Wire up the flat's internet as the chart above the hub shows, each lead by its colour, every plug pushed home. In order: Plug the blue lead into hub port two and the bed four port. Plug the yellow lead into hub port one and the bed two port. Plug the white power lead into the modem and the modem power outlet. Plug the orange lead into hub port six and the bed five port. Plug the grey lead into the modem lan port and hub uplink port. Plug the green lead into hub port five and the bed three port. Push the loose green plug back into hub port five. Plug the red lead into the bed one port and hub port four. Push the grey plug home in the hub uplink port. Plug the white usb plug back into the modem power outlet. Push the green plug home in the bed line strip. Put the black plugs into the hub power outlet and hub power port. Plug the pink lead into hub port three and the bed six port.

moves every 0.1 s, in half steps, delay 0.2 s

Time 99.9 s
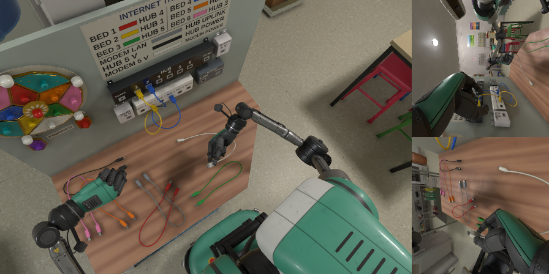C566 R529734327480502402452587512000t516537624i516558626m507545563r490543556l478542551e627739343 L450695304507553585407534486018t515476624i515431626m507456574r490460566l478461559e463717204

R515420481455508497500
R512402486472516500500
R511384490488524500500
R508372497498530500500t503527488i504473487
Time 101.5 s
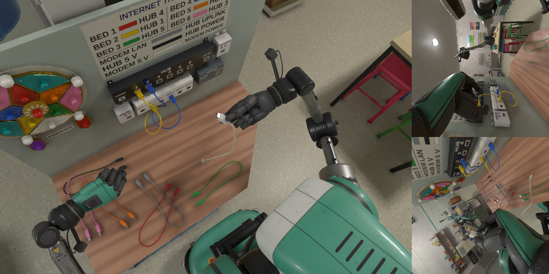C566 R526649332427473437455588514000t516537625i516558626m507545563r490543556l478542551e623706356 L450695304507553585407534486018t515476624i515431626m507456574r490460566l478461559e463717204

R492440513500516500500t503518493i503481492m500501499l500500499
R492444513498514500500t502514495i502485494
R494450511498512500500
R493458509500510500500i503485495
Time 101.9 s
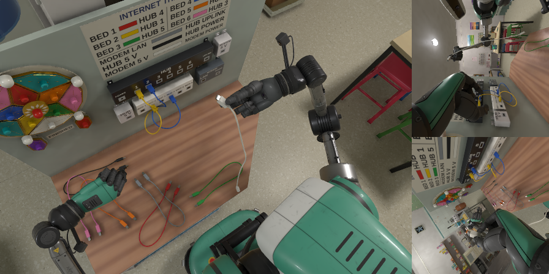C566 R524636335421473445457588519000t517536625i516558626m507546562r490543556l478542550e620696357 L450695304507553585407534486018t515476624i515431626m507456574r490460566l478461559e463717204

R495464507
R497478505
hold
hold
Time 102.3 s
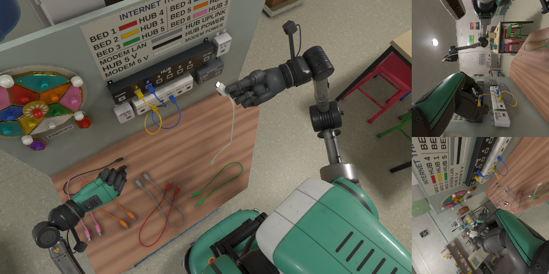C566 R522629337418473449458588521001t517537624i517559626m507546562r490543556l478542550e617690356 L450695303507553585407534486018t515476624i515431626m507456574r490460566l478461559e463717204

hold
hold
hold
hold
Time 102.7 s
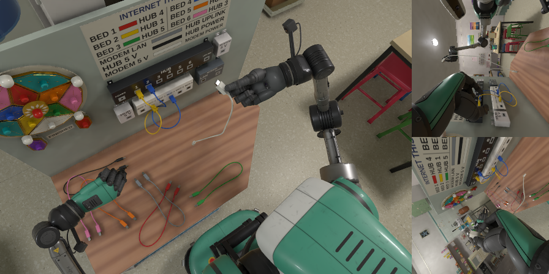C566 R522629337418473449458588521001t517537624i517559626m507546562r490543556l478542550e617690356 L450695304507553585407534486018t515476624i515431626m507456574r490460566l478461559e463717204

hold
hold
hold
hold
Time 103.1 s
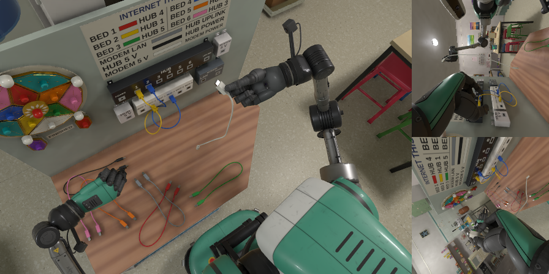C566 R522629337418473449458588521001t517537624i517559626m507546562r490543556l478542550e617690356 L450695304507553585407534486018t515476624i515431626m507456574r490460566l478461559e463717204

hold
hold
hold
Rt503514496i502483494m500499500l501500501
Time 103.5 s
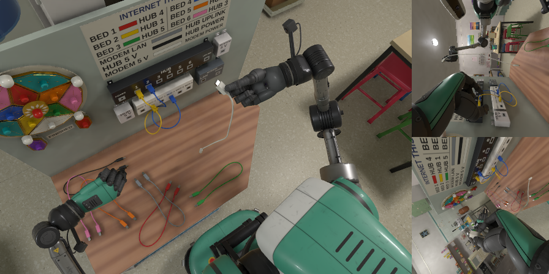C566 R522629337418473449458588521001t517537624i517559626m507546562r490543556l478542550e617690356 L450695304507553585407534486018t515476624i515431626m507456574r490460566l478461559e463717204

hold
hold
hold
hold
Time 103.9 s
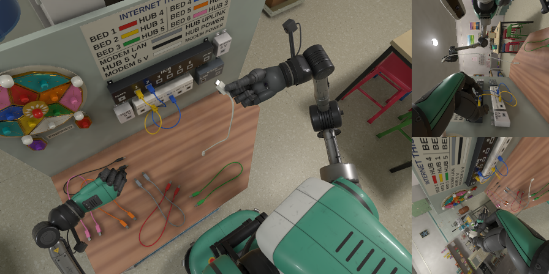C566 R522629337418473449458588521000t517536625i517558626m507545562r490543556l478542551e617690356 L450695304507553585407534486018t515476624i515431626m507456574r490460566l478461559e463717204

hold
hold
hold
hold
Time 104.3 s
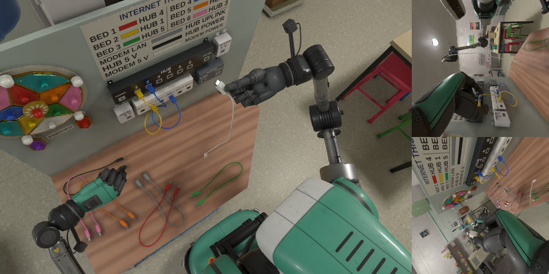C566 R522629337418473449458588521000t517536625i517558626m507545562r490543556l478542551e617690356 L450695304507553585407534486018t515476624i515431626m507456574r490460566l478461559e463717204

hold
hold
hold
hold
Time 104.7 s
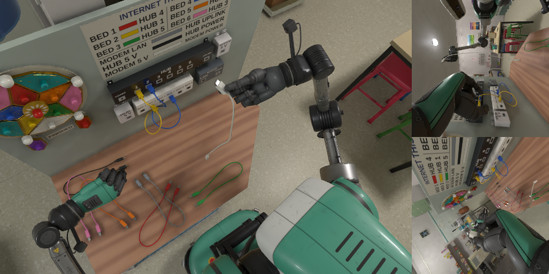C566 R522629337418473449458588521000t517536625i517558626m507545562r490543556l478542551e617690356 L450695304507553585407534486018t515476624i515431626m507456574r490460566l478461559e463717204

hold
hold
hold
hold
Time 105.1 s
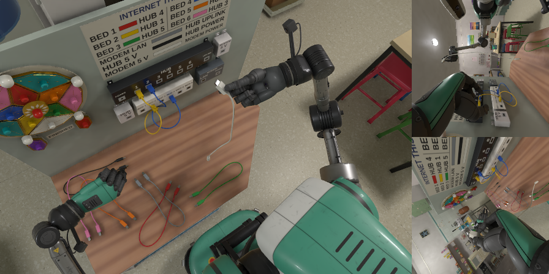C566 R522629337418473449458588521000t517536625i517558626m507545562r490543556l478542551e617690356 L450695304507553585407534486018t515476624i515431626m507456574r490460566l478461559e463717204

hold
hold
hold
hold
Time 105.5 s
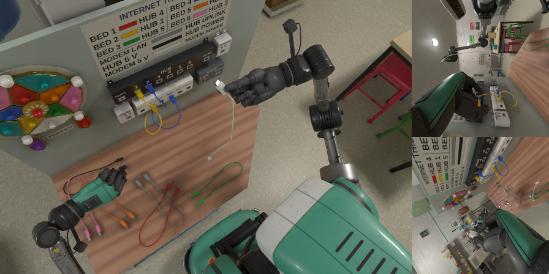C566 R522629337418473449458588521000t517536625i517558626m507545562r490543556l478542551e617690356 L450695304507553585407534486018t515476624i515431626m507456574r490460566l478461559e463717204

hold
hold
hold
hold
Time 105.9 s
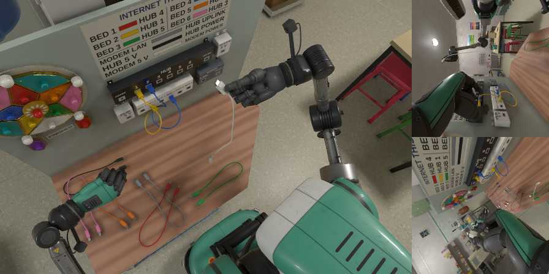C566 R522629337418473449458588521000t517536625i517558626m507545562r490543556l478542551e617690356 L450695304507553585407534486018t515476624i515431626m507456574r490460566l478461559e463717204

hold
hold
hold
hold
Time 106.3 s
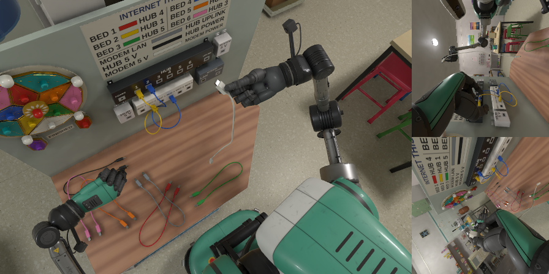C566 R522629337418473449458588521000t517536625i517558626m507545562r490543556l478542551e617690356 L450695304507553585407534486018t515476624i515431626m507456574r490460566l478461559e463717204

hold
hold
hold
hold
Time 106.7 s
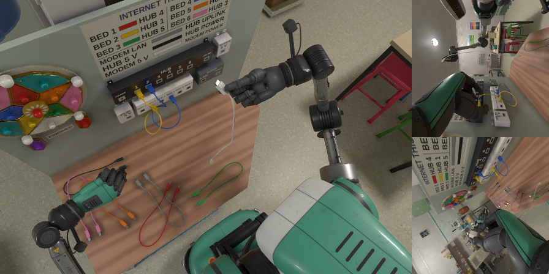C566 R522629337418473449458588521000t517536625i517558626m507545562r490543556l478542551e617690356 L450695304507553585407534486018t515476624i515431626m507456574r490460566l478461559e463717204

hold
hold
Rt503515495i501485494
hold
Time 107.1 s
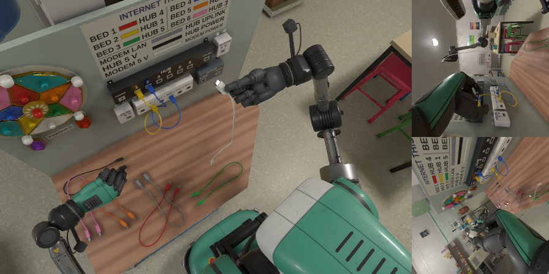C566 R522629337418473449458588521000t517536625i517558626m507545562r490543556l478542551e617690356 L450695304507553585407534486018t515476624i515431626m507456574r490460566l478461559e463717204

hold
hold
hold
hold
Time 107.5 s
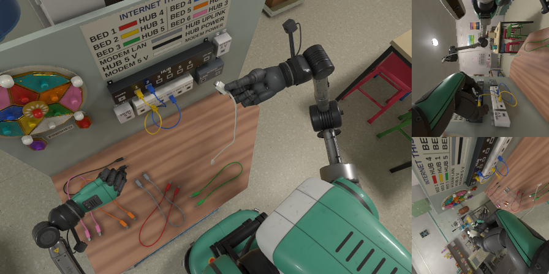C566 R522629337418473449458588521000t519536625i516557626m507545562r490543556l478542551e617690356 L450695304507553585407534486018t515476624i515431626m507456574r490460566l478461559e463717204

hold
hold
hold
Rt500515495
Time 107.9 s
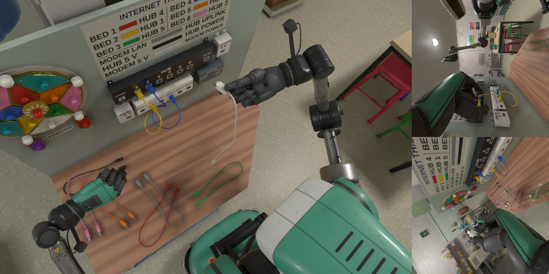C566 R522629337418473449458588521000t519536625i516557626m507545562r490543556l478542551e617690356 L450695304507553585407534486018t515476624i515431626m507456574r490460566l478461559e463717204

hold
hold
hold
hold
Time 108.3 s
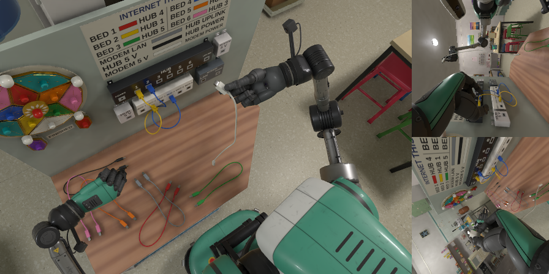C566 R522629337418473449458588521000t518536625i516558626m507545562r490543556l478542551e617690356 L450695304507553585407534486018t515476624i515431626m507456574r490460566l478461559e463717204

hold
L521516507494498501500
L543532516488496504500
L564550523483496507500
L579560527479496507500
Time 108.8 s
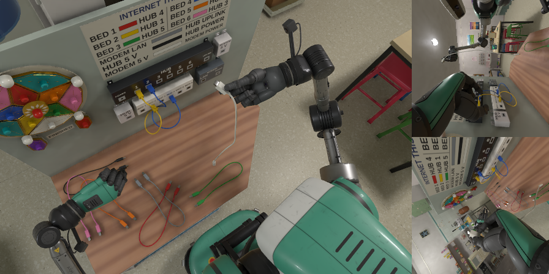C566 R522629337418473449458588521000t518536625i516558626m507545562r490543556l478542551e617690356 L453697305506555583407533485018t515476624i515431626m507456574r490460566l478461559e463717202

L589566529477498510500
L595566528479498511500
L599564526486500512500
Rt499515495 L603562523490502512500e501510506
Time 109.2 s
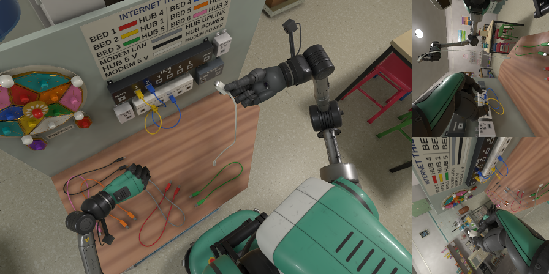C566 R522629337418473449458588521000t518536625i516558626m507545562r490543556l478542551e617690356 L469710310500567574406524478018t515476624i515431626m507456574r490460566l478461559e464715199

L604558521494504511500e500518514
L606556518496506511500e499522520
L608554518500508510500e500528526
L610550518505508509500e505536532
